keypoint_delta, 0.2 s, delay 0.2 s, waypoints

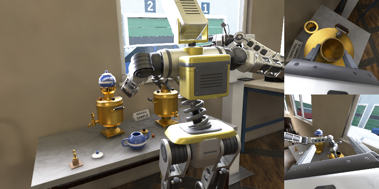R 348 -21 1190, -91 7 42, 37 -37 85, 110. L 155 284 1402, 43 81 40, 68 0 -73, 69. Base. Camera 565, -1 22 98, 100 6 0

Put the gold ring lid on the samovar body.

R500500500 L500500500513500485487501513 B500500500
